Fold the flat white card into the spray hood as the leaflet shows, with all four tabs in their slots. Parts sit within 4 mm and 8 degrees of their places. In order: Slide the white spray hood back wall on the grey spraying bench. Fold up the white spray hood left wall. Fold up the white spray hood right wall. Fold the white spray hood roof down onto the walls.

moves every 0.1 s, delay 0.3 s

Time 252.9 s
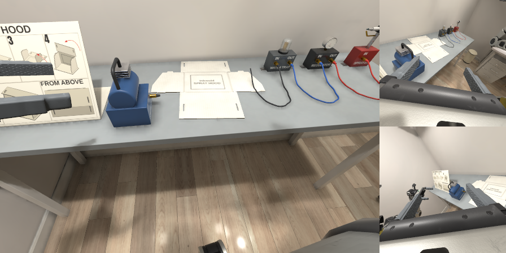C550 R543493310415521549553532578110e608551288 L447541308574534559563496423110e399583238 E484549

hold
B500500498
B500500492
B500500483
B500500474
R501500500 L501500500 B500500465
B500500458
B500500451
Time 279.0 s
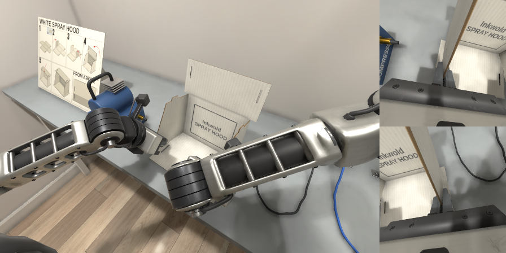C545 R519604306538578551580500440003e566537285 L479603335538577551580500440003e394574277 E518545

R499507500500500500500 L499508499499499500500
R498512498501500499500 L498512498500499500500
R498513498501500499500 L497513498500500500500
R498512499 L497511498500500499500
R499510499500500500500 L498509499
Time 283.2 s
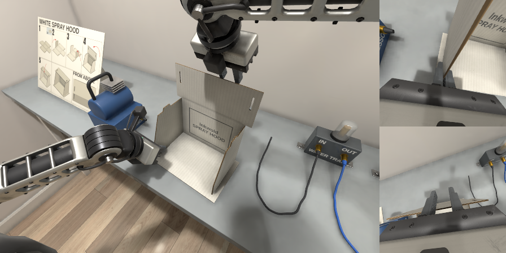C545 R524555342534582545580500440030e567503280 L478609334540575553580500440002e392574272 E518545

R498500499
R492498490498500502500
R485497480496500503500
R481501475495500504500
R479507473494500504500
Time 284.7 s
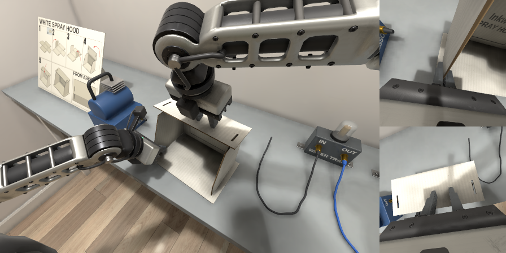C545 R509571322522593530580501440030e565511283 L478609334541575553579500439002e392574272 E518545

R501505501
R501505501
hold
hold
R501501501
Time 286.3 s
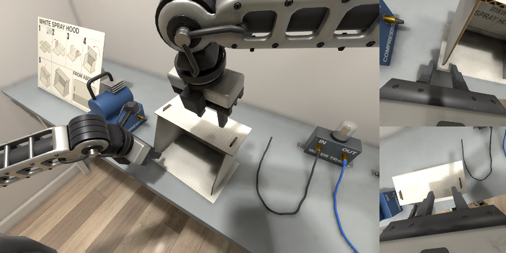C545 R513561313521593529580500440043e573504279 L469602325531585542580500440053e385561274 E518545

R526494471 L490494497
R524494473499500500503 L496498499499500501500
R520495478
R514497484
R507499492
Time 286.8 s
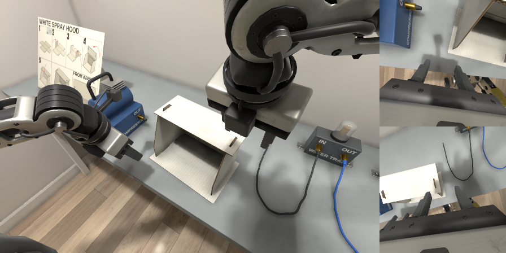C545 R528557298521593529580501440060e589502270 L459595321523592530580500440060e380549275 E518545

hold
hold
R500500500
hold
hold
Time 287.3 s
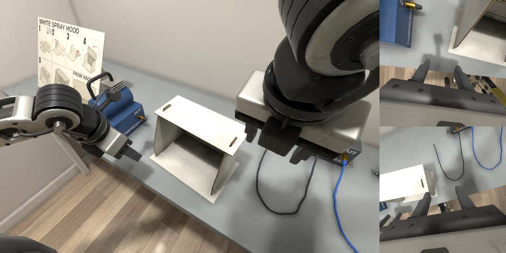C545 R533556292521593529580501440060e593501268 L459595320523593530580500440060e380549275 E518545

hold
hold
hold
hold
hold
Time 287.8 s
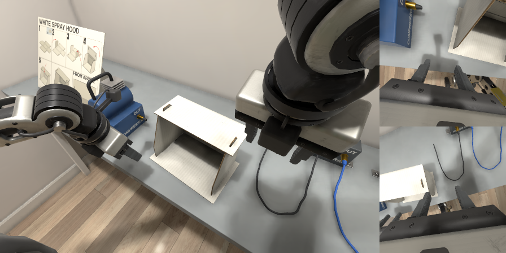C545 R533556292521594528580500440060e593501268 L459595320523593530580500440060e380549275 E518545

hold
hold
hold
hold
hold
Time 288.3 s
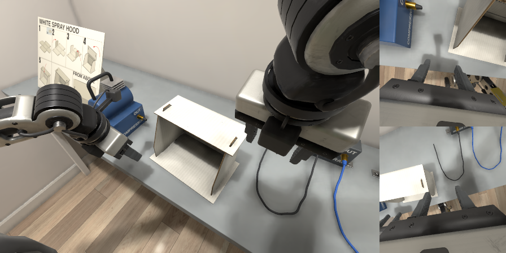C545 R533556292521594528580500440060e593501268 L459595320523593530580500440060e380549275 E518545

done
